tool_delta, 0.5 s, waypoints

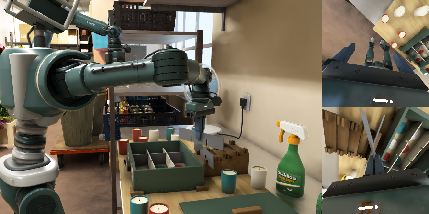R 141 258 951, 1 100 0, -71 1 -70, 3. L -213 75 1297, 0 100 0, 62 0 -79, 110. Base. Camera 407, 0 16 99, 100 -1 0

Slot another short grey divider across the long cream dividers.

R454569500499500433497 L500500500500500500500
